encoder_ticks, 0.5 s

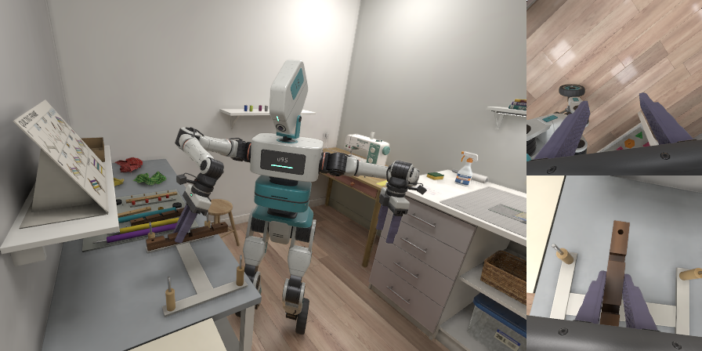R joints 111 29 -110 82 -97 87 95, 606 -253 185, 31 -33 -89, -71 -71 2, 26. L joints 123 97 -103 120 -83 109 -50, 301 451 174, 0 0 -100, 97 26 0, 80. Torso joints 322. Base. Camera 1283 189 709, -91 -22 -35, -26 96 7
3314,2381,792,2979,941,3035,3132,26,3453,3154,872,3417,1101,3291,1474,80,322,0,0,2048

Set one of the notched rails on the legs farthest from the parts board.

3242,2190,812,2733,941,3011,3090,15,3453,3155,872,3418,1102,3291,1475,80,322,0,0,2048
